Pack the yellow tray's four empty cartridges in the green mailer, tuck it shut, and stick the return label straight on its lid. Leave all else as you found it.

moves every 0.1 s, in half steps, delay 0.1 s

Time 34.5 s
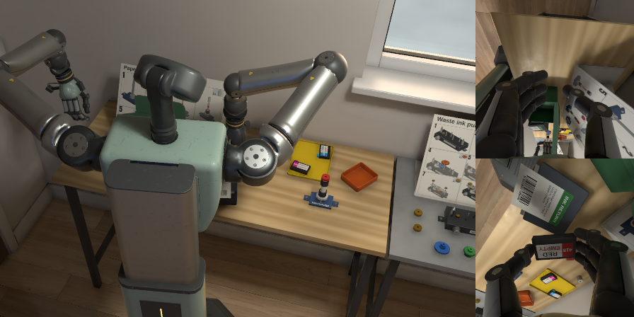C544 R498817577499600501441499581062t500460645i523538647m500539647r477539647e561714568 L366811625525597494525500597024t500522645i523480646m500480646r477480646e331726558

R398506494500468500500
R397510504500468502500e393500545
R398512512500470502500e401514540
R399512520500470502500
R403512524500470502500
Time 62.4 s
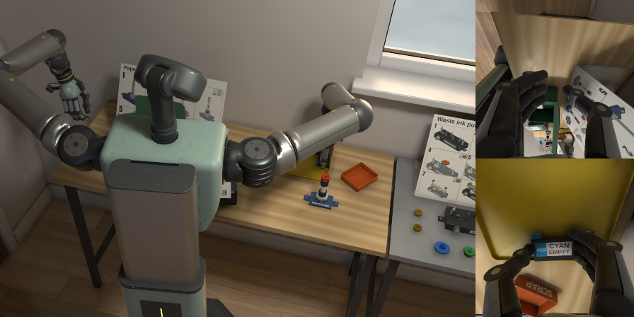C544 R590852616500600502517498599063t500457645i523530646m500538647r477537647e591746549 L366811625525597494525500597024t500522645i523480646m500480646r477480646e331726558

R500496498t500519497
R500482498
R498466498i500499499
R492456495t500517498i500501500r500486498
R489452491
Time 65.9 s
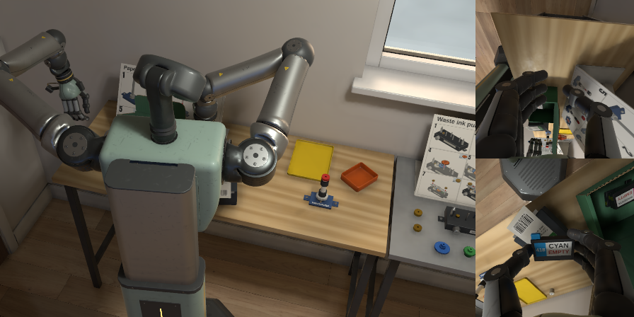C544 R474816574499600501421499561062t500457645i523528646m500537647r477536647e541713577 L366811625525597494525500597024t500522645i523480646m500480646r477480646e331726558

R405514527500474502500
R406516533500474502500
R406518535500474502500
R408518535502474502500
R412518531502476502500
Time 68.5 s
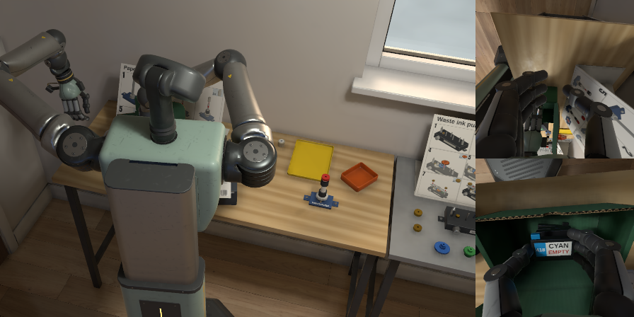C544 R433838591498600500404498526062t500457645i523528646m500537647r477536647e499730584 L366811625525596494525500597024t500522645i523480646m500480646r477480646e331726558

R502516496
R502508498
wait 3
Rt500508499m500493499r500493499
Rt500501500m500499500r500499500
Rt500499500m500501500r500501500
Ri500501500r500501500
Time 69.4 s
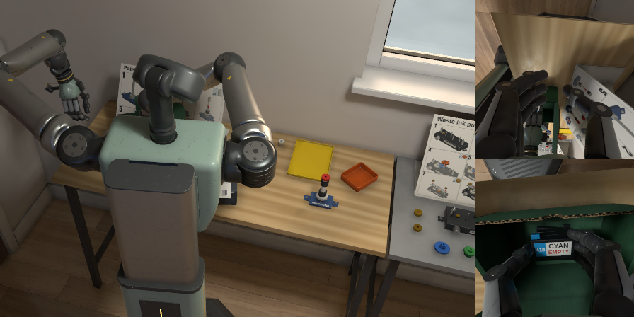C544 R433841590498600501404498526064t500456645i523528646m500538647r477537647e499733585 L366811625525596494525500597024t500522645i523480646m500480646r477480646e331726558

Rt500499500i500502500m500501500r500501500
Rt500499500i500503500m500501500r500501500
Rt500495500i500507500m500505500r500505500
Rt500494500i500511500m500506500r500506500
Rt500496500i500512500m500504500
Rt500499500i500510500
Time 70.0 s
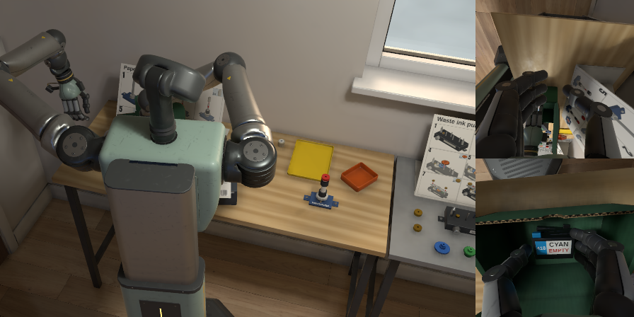C544 R433841590498600501404498526074t500451645i523536646m500543647r477543647e499733585 L366811625525596494525500597024t500522645i523480646m500480646r477480646e331726558

R500490498t500502500
R500474498t500503500
R500452498t500504500e501466492
R500434498t500503500
R502432498
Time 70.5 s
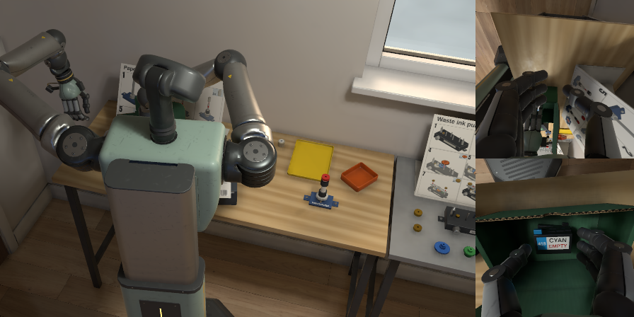C544 R433834590498600501404498526073t500453645i523543646m500544647r477544647e500726583 L366811625526596494525500597024t500522645i523480646m500480646r477480646e331726558

R504446498
R502468498
R500486498
hold
hold
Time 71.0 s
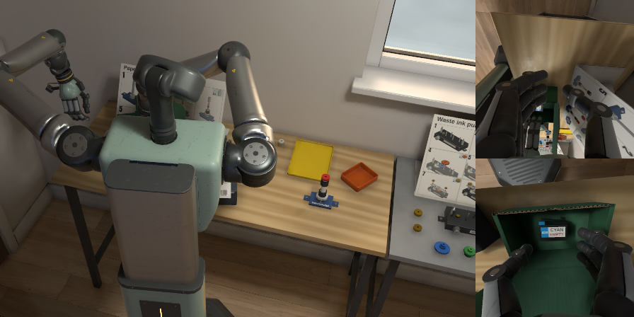C544 R433824590498600501404498526072t500454645i523544646m500544647r477544647e502722582 L366811625526596494525500597024t500522645i523480646m500480646r477480646e331726558

hold
R512492497502492500500t500504500i500496500m500497499r500497499 L508494497
R522484498502482502500t500507500i500493500m500494499r500494499 L514492497
R532476497504474502500t500510500i500490500m500490500r500491500 L519490496
R540474498506466503500t500512500i500488500m500489500r500489500 L523490494
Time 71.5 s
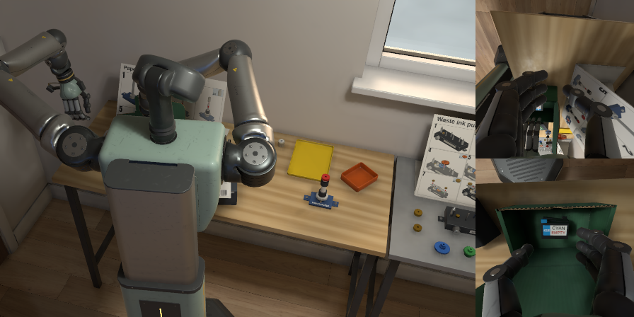C544 R436822590497600501402497517065t500458645i523540646m500540646r477541646e507718582 L368810625526596494525500597024t500522645i523480646m500480646r477480646e332725558

R540472498506464503500t500512500i500488500m500488500r500488500 L525488494
R541470496506464503500t500512500i500488500m500488500r500488500e545466489 L529486495
R541470496506464503500t500512500i500489500m500488500r500488500e546466487 L533484495
R542470498506464503500t500504499i500498500m500498500r500498500e550470487 L537484494
R542470498506464503500t500515495i500493498m500493498r500493498e552476487 L537484494
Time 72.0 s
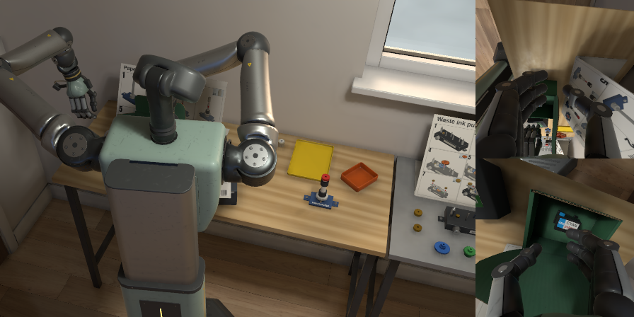C544 R447814590493600506402494483033t500473645i523523646m500524647r477525647e520710579 L375807624525597494525500597024t500522645i523480646m500480646r477480646e333724559

R542470498506464503500t500502500i500499500m500499500r500498500e554476483 L537484494
R540470498504464504500t500502500r500499500e552478481 L537482496
R540470498504464502500t500511497i500494499m500493499r500493499 L537482494500502500500
R540470498506464503500t500498501i500500501m500500501r500500501 L537484494
R541472496506466503500t500503500i500498500m500498500r500498500 L535484493
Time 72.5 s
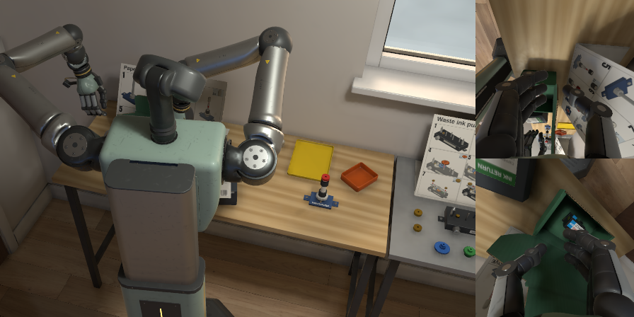C544 R458806590488599508414494449020t500482643i523519646m500520646r477520646e535703573 L385803623525597494526500597024t500522645i523480646m500480646r477480646e335722561

R540472500506464503500t500495502i500502501m500502501r500501501 L537484494
R540474504506464503500 L537482496
R537478508506464505500t500497501 L535484495
R535482510506464505500 L531486495
R535484516506464503500e538496478 L527488495
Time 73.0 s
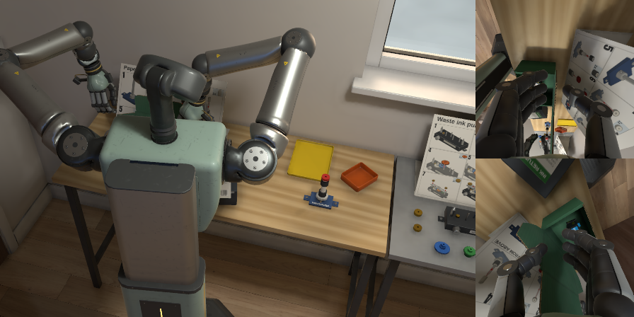C544 R468799592481598509437495423024t500479644i523520646m500520647r477520647e550702566 L394799622525597494526500596024t500522645i523480646m500480646r477480646e338720564

R532486519506464503500 L523488494
R528490523506464503500 L519490496
R527494527506466503500 L516492498
R523498528506470503500 L514494497
R518500524504476502500 L510494497
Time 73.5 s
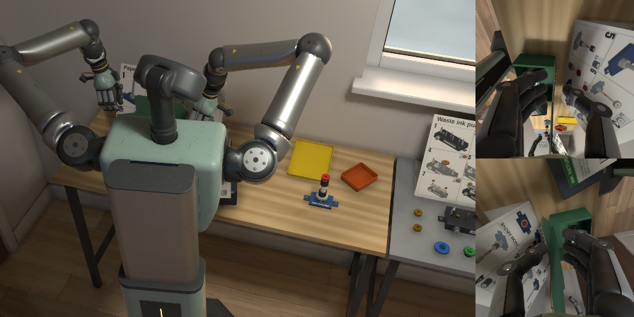C544 R476797598476597507466499406024t500478645i523520646m500520647r477520647e558702563 L400797622525597494526500596024t500522645i523480646m500480646r477480646e340719565

R509500511
R502498502502496500500
hold
hold
hold
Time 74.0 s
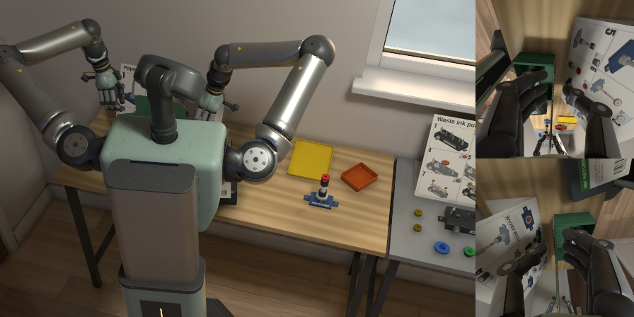C544 R477797601475597507474500403024t500478645i523520646m500520647r477520647e559703562 L400796622525596494526500596024t500522645i523480646m500480646r477480646e340718565

hold
R504498500 L504500498 B499501500
R504498500 B498502499
R504498500 L504498500 B498502499
R504498502 L504496500 B498503499
R508500505 L506498503 B497504498
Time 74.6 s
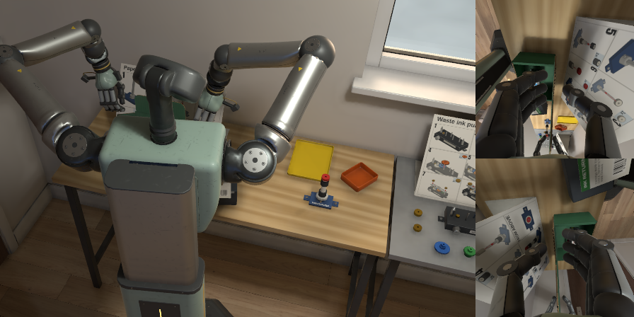C544 R478797601475597507474500403024t500478645i523520646m500520647r477520647e558703561 L401797622525596493526500596024t500522645i523480646m500480646r477480646e340718565

R507500507 L508498505500498500500 B496505497
R507498507500498500500 L508498503 B496505498
R508498505 L508498503 B495505498
R509500507 L508498505e515490510 B495506497
R511500509 L510496505500498500500 B494507497
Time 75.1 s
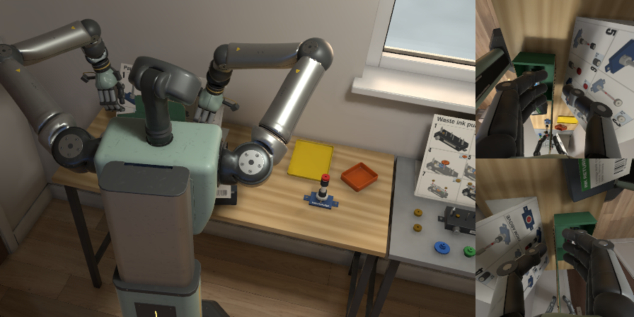C544 R477797601475597507474500403024t500478645i523520646m500520647r477520647e557704558 L401797622525596493526500596024t500522645i523480646m500480646r477480646e339717566

R511498511500498500500 L509496507 B494507497
R511498511 L509500507 B493507496
R513498511 L511500507502498500500 B493508496
R513498511500498500500e498498500 L513498507 B493509496
R513498513e498498500 L513496509500498500500 B492510496
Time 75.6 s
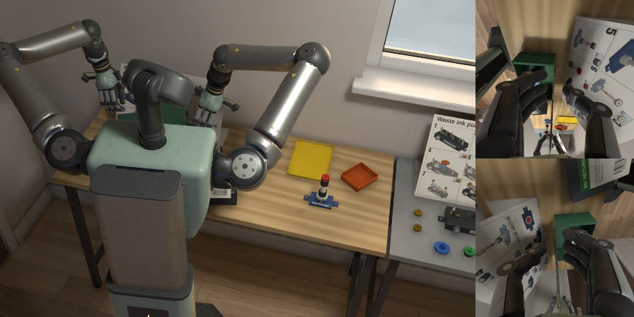C544 R478797601475597507474500404024t500478645i523520646m500520647r477520647e554704553 L401797622525597494526499597024t500522645i523480646m500480646r477480646e338717566

R513498515500498500500e500502502 L511498509 B491510495
R515498516e500502502 L513500509500498500500 B491510495
R515498514 L515498510 B492510495
R516500516500498500500 L515498510500498502500 B491511495
R518500518 L515498512 B490512495
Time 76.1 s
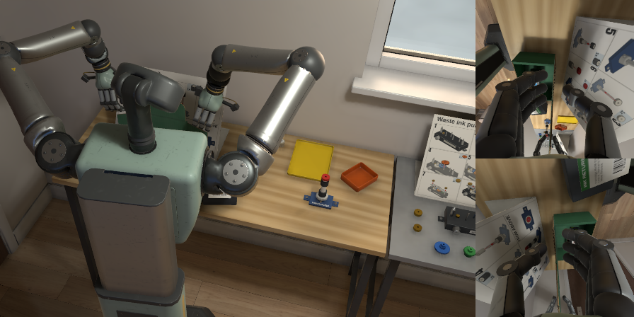C544 R478797601475597507473500404024t500478645i523520646m500520647r477520647e549704547 L401796622525597493527500596024t500522645i523480646m500480646r477480646e338716567

R516498518500498500500 L515498512500498500500 B490512495
R514496518502498500500 L513498509502496498500 B490512495
R516498518502496500500 L515498512 B489512494
R516500518 L515498512500498500500 B489512494
R518500518500498500500 L517498512 B490512494
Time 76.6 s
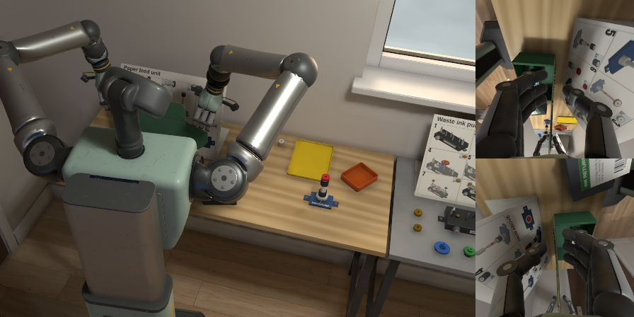C544 R478797601475597507474500403024t500478645i523520646m500520647r477520647e543705540 L400796622525597494526500596024t500522645i523480646m500480646r477480646e337716567

R520500520500498500500 L519498514500498500500 B489513494
R518498520500498500500 L517498514 B489513494
R516498518500498500500 L515498512502496500500 B489513494
R516498520500498500500 L517498512 B489513494
R516498520500498500500 L517500514500498500500 B489513494
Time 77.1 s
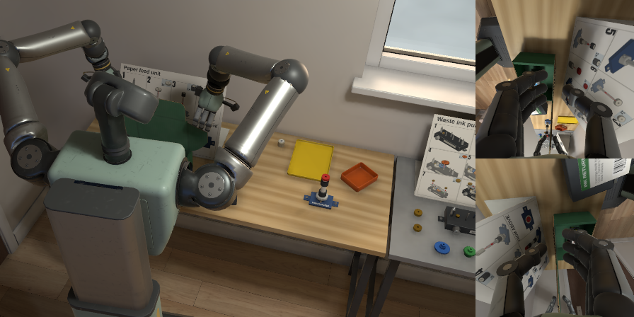C544 R478797601475597506474500404024t500478645i523520646m500520647r477520647e536706534 L401796622525597494526500597024t500522645i523480646m500480646r477480646e336716567

R518498520500498500500 L517500514500498500500 B489513494
R518498520 L515498514500496500500 B489513494
R518498520502498500500 L517498512 B489513494
R516498518502496500500 L515498512500498500500 B489513494
R518500520 L515498512 B489513495
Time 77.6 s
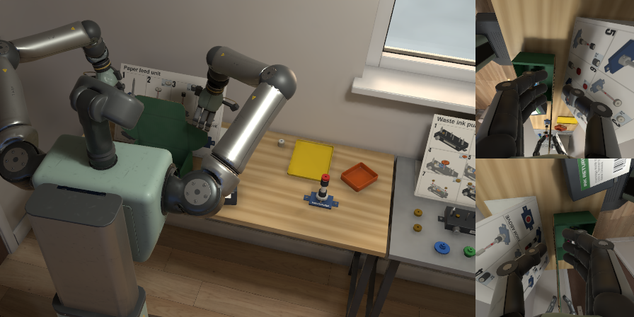C544 R478797601475597507473500404024t500478645i523520646m500520647r477520647e529706529 L401797622525597493526500596024t500522645i523480646m500480646r477480646e336716568

R518500520500498500500 L515498512502498500500 B489512495
R516498518 L515498512502496500500 B490512494
R516498518500498498500 L515498512 B490512494
R516498518 L515498512500498500500 B490512494
R513498515500498500500 L513500509 B490511495
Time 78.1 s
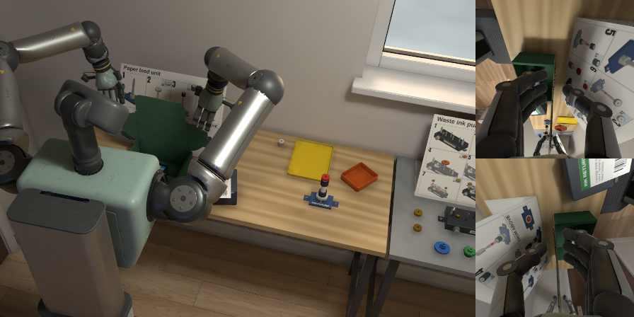C544 R478797601475597506474500404024t500478645i523520646m500520647r477520647e519707524 L401796622525597493526500596024t500522645i523480646m500480646r477480646e336717567

R515498516 L513498509500498500500 B490511495
R515498516500498500500 L513498509 B491511495
R515498516 L513498509500498500500 B491510495
R513500515500498500500 L511500509 B492510496
R513500513 L511498507502498500500 B492509496
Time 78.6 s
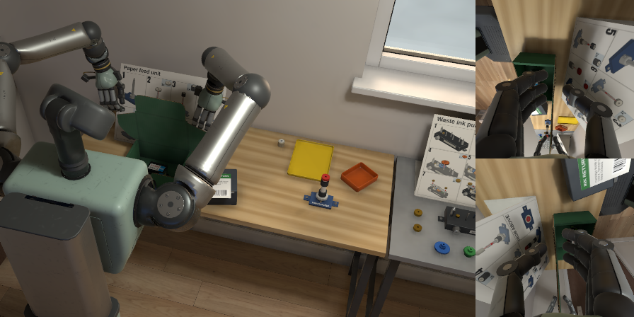C544 R477797601475597506473499404024t500478645i523520646m500520647r477520647e511708522 L400797622525597493526500596024t500522645i523480646m500480646r477480646e337717566

R513498513502498500500 L511498509 B492509496
R511496511502498500500 L509498507500498500500 B493508496
R509496509 L510496505 B494508496
R509500511500498500500 L509500507500498500500 B494508496
R509500509 L507500507 B494507497
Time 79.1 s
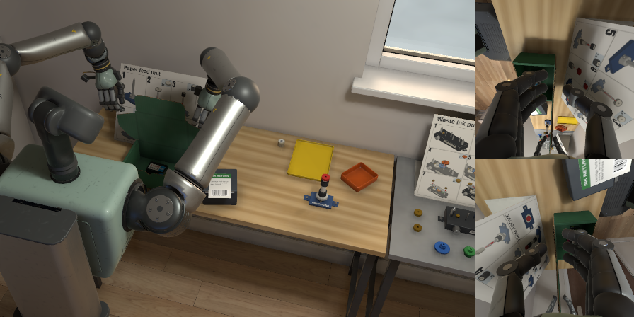C544 R478797601475597507474500404024t500478645i523520646m500520647r477520647e504709519 L400796622525597493527500596024t500522645i523480646m500480646r477480646e338718565

R507498507 L508498505 B494506497
R508498505 L508498503 B495505498
R508498505500498500500 L506498501500498500500 B496505498
R505500507 L506500503 B496505498
R503500506 L504500502 B497504498
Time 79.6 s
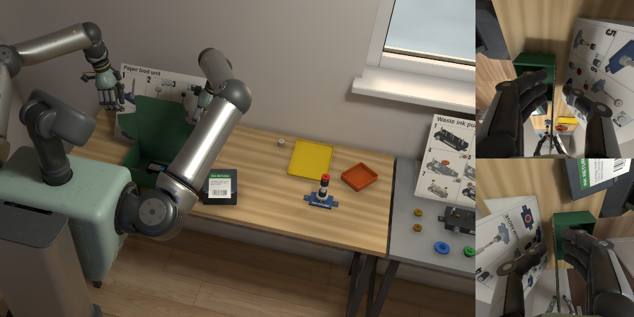C544 R478797601475597506474500403024t500478645i523520646m500520647r477520647e499710518 L400796622525597493526500596024t500522645i523480646m500480646r477480646e338718564

R502498502 L502498500 B498503499
R504496500 B498502499
L502498498 B498502499
hold
R500498498
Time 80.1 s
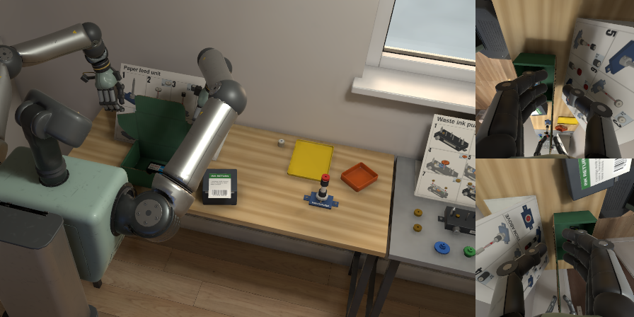C544 R477797601475597506474500404024t500478645i523520646m500520647r477520647e498710518 L400797621525597493527500596024t500522645i523480646m500480646r477480646e338718564

hold
hold
hold
hold
R494518497502500500500 L505520492
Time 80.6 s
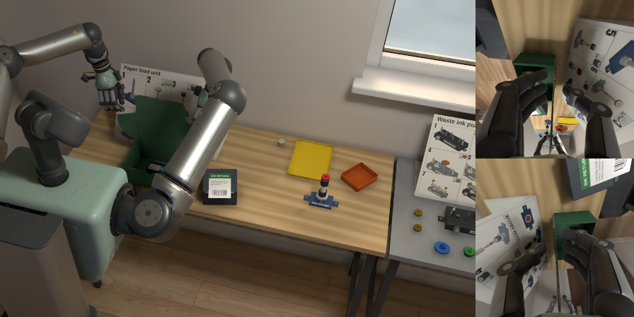C544 R477797601475597506474500404024t500478645i523520646m500520647r477520647e497710518 L400797622525597493527500596024t500522645i523480646m500480646r477480646e338718564

R488538497e513536511 L509540491502500498500
R488546499502500500500e513544515 L511548493
R490542501e509542515 L511544493
R490534499e500534516 L511538493
R492528497 L509530493
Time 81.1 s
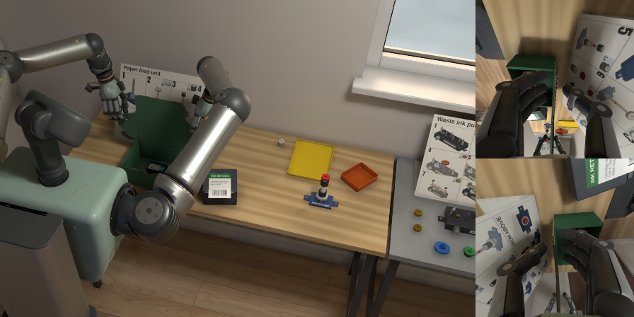C544 R475808602475596508474501404024t500478645i523520646m500520647r477520647e501719520 L403808620525597494527499596024t500522645i523480646m500480646r477480646e337724566

R494516497 L505516494
L500504498
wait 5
R498498498
hold
hold
hold
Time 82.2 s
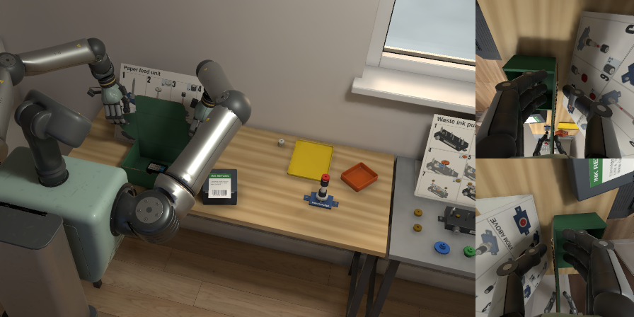C544 R474810602475596508474501404024t500478645i523520646m500520647r477520647e501720521 L404811620525597494527499596024t500522645i523480646m500480646r477480646e337726567

Rt500503500i500497500m500497500r500496500 Lt500496500i500503500m500503500r500503500
Rt500504500i500495500m500495500r500495500 Lt500495500i500505500m500505500r500505500
Rr500495500 Lt500495500
Rt500504500i500495500m500495500r500495500 Lt500495500i500505500m500505500r500505500
Rt500504500i500495500m500495500r500495500 Lt500495500i500505500m500505500r500505500
Rt500504500i500495500m500495500r500495500 Lt500495500i500505500m500505500r500505500
Rt500504500i500495500m500495500r500495500 Lt500495500i500505500m500505500r500505500
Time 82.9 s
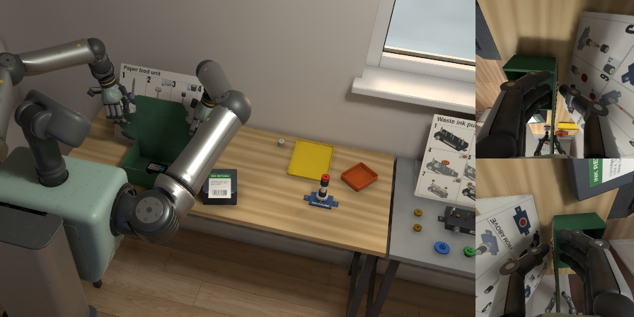C544 R474810602475597508474501404012t500483645i523513647m500514647r477513647e501720521 L404811620525597494527499596011t500515645i523487647m500487647r477487647e337726567

Rt500504500i500495500m500495500r500495500 Lt500495500i500505500m500505500r500505500
Rt500504500i500495500m500495500r500495500 Lt500495500i500505500m500505500r500505500
Rt500504501i500495500m500495500r500495500 Lt500495500i500505500m500505500r500505500
Rt500504501i500495500m500495500r500496500 Lt500499500i500501500m500501500r500501500
Rt500502501r500499500 Lt500496498i500502499m500501499r500501499
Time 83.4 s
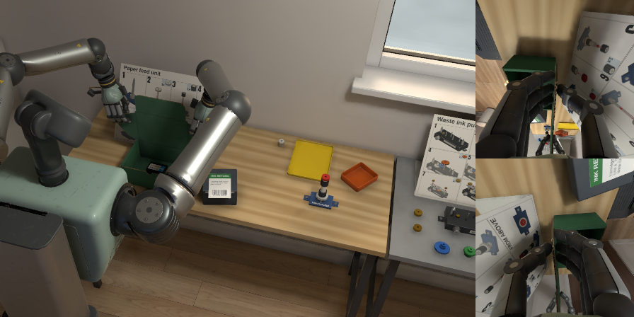C544 R474810602475596508474501404001t500488645i523507647m500507647r477507647e501720521 L404811620525597494527499596000t500510646i523492647m500493647r477493647e337726567

Rt500503498i500499499m500499499r500498499 Lt500492496i500503498m500502498r500502498
Rt500506496i500498498m500498498r500496498 Lt500491495i500504498m500503498r500503498
Rt500508495i500497497m500496497r500495497 Lt500491496i500505498m500505498r500504498
Ri500496498m500496498
R499498494500508500500t500508497m500495499r500495498 L499498494500492500500r500504499
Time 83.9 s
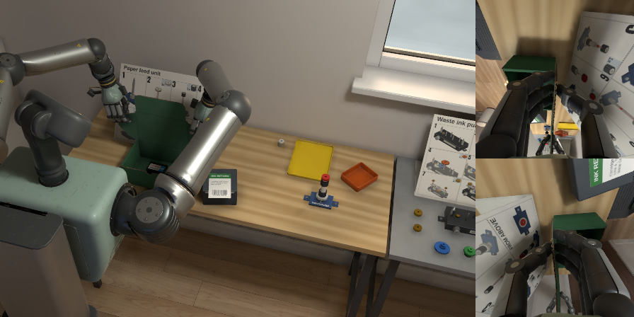C544 R474810602475596508474501404000t500489644i523506646m500506646r477506646e501720521 L404811620525597494527499596000t500509645i523492647m500493646r477493646e338726567

R497500490498522500500m500496499 L497498488498476502500
R495500485496532502500i500496499 L498498484496468502500
R494498483496536502500 L498498482496464500500
R491498485498536502500 L500498482496464500500
R489498485498536502500 L500498482498464500500
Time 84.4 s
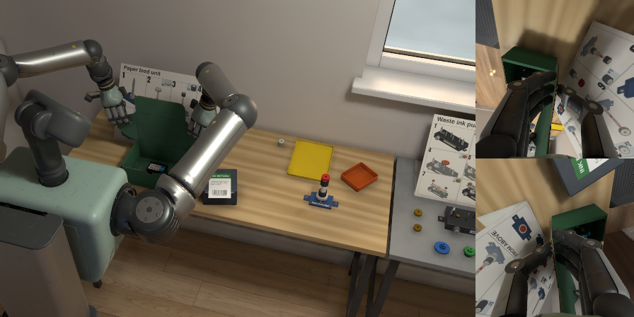C544 R473810599476596512448498415000t500489645i523505646m500506647r477507647e507722518 L403811617526597498498502600000t500509645i523494646m500493646r477492647e331728567

R489500485498536502500 L502498482498464500500i500503499r500506498
R487500485498536502500 L504498480496464500500
R487498487498534502500 L506498482496466500500
R485500488498536502500 L508498483498464500500
R485500488498536502500 L508498483498464498500
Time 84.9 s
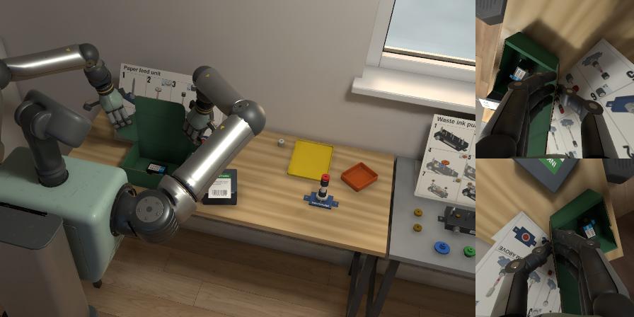C544 R471810596480596517425496434000t500489645i523505646m500506647r477506647e511724515 L404811613526597504468505595000t500510645i523494646m500493646r477492647e327730566

R485500488498534502500 L510498483498464498500
R483500490498534502500 L510498483496466498500
R483500492498536504500e496500504 L512498483496466498500
R483500492500536504500e496500504 L512500485498464498500
R482498494500534502500e497508506 L512498485498464498500e510500501
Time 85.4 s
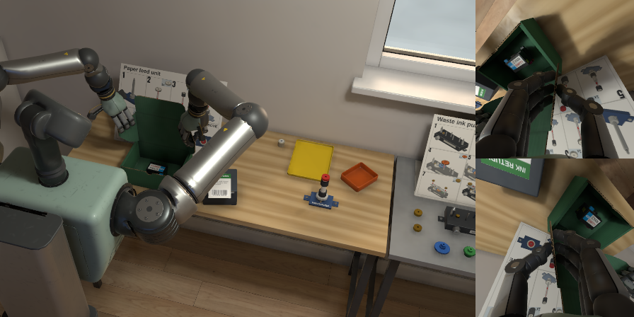C544 R466810594484596522406492467000t500489645i523505646m500506647r477506647e512725514 L406811609525596511435508576000t500510645i523493647m500493646r477493647e324732566

R482500496500534502500e495508508 L513498487498466498500
R482500496500534504500 L513498487498466498500
R482500496500536504500 L515498487498464498500
R482500498500536502500 L515498489498466498500
R480500496502534502500 L515500487500466496500
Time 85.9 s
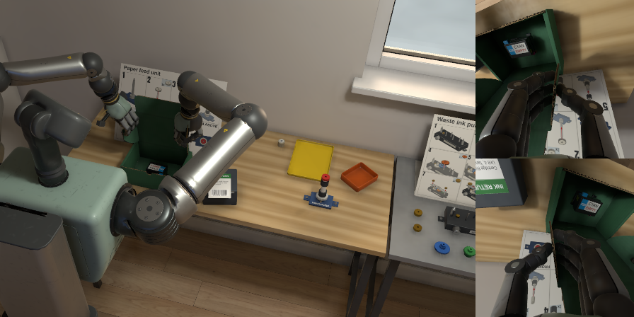C544 R463810593490596526401489501000t500489645i523505646m500506647r477506647e511726515 L410811607522596517414511550000t500510645i523493647m500493646r477494647e326733567

R479502494506534503500 L514502485505466494500
R479506488512532501500 L512504481511468493500
R480508482518528500500 L509508475517470492500
R482514476524522496500 L505512470523478490500
R485518470533512495500 L499516466529488489500
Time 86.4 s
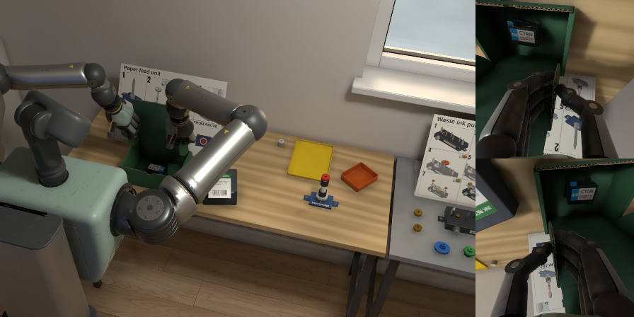C544 R458812590499591541405487527000t500489645i523506647m500506647r477505646e512729515 L412813602521591535404513525000t500510645i523493647m500493646r477494646e325735567

R485524466535504493500e517516490 L494522463533496489500
R488526465535500491500e508516497 L492526463535500489500
R489528467533500491500 L493526467533502491500e494522501
R491530469531500493500 L493528469531502491500e502524504
R491530471529498493500 L495528471529502491500
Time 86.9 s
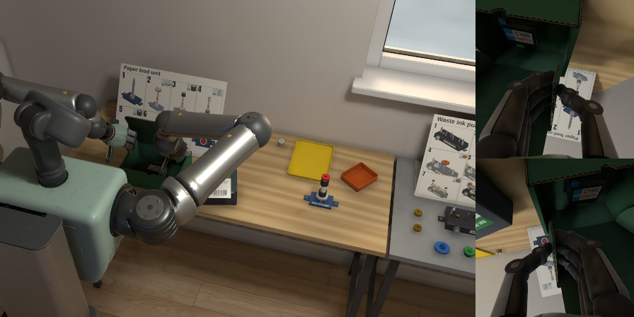C544 R456819583507574567404485525000t500489645i523506647m500506647r477505646e515734514 L410819594529573562405515527000t500510645i523493647m500493646r477494646e322741567

R491532473527498493500 L495530471527502493500i500505497m500503499r500503498
R492534477525498494500 L496532476525500494500
R492534479523498494500 L496532478523502494500
R492532481521498494500e487524513 L500530478521502494500e508520501
R492528483519498494500t500509496r500498499 L498526482519500494500
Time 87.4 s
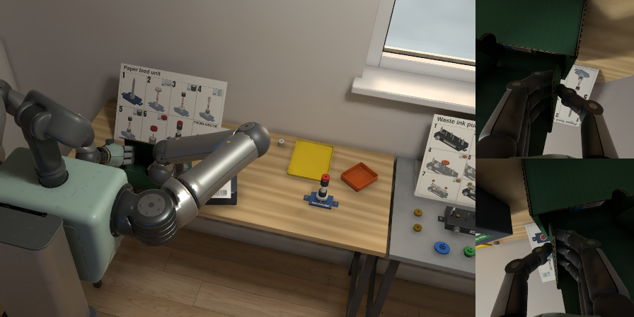C544 R454827578510555583403486521000t500489645i523507647m500506647r477504646e514744517 L409827589533555576406514531000t500510645i523492647m500493646r477494645e324750568

R497520486515500495500 L495518487514500497500
R499512490508500497500 L497510492508502499500i500507497r500501500e524470504
L500502496504502498500e520470502
Le512484501
R498500498500500500500 Le506492501
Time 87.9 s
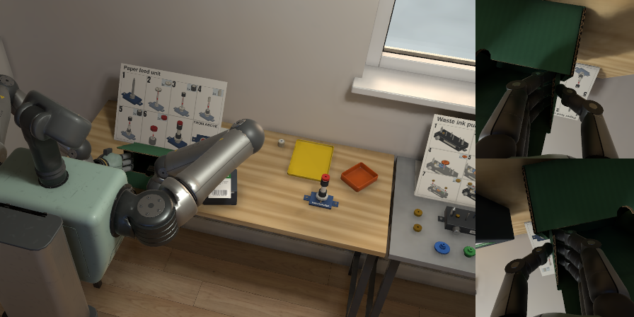C544 R454829576511549587403486520000t500489644i523507647m500506647r477505646e511743519 L409830588535548580406514532000t500510645i523492646m500493646r477493646e328746569

Le504496500
Le504496500
Le504496500
Le506496501
Rt500504498i500497499m500498499r500499500 Lt500496498i500503499m500502499e504496500
Rt500500501i500500501m500499500r500499500 Lt500501500i500501500m500501500r500501500e502496500
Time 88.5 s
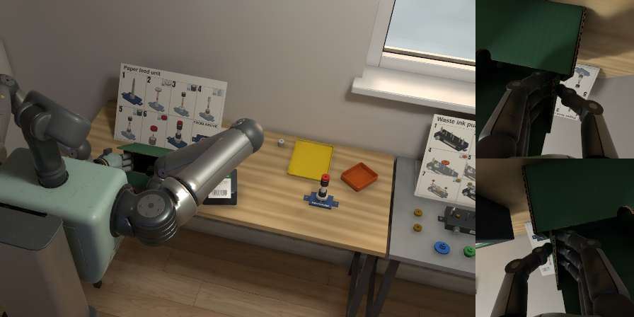C544 R454829576511548587403486520000t500489644i523507647m500506647r477505646e511743520 L409830588535548580406514532000t500510645i523492646m500493646r477493646e328746569

Rt500499500i500501500m500501500r500501500 Li500499500m500499500r500499500e502496500
Le504496500
Rt500499500i500502500m500502500r500502500 Lt500501500i500498500m500498500r500498500e504496500
Ri500502500r500502500 L500498498i500498500m500498500r500498500e504496500
Rt500495499i500506500m500506500r500506500 Lt500505500i500495500m500494500r500494500e506496501
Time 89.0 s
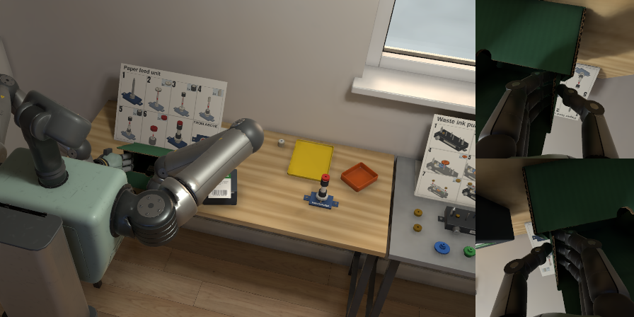C544 R454830576511549587403486520002t500487645i523508647m500507647r477507646e511743520 L409830588535549580406514532003t500512645i523491647m500492647r477492646e328746569

Rt500490499i500510499m500510500r500510500 Lt500509499i500492500m500491500r500491500e504496500
Rt500487499i500511499m500512500r500512500 Lt500513499i500489500m500489500r500488501e502498500
Rt500488499m500509500 Lt500512499e504498500
Rt500493500e487480509 Le506498501
Rt500500501 Lt500501500e504496500
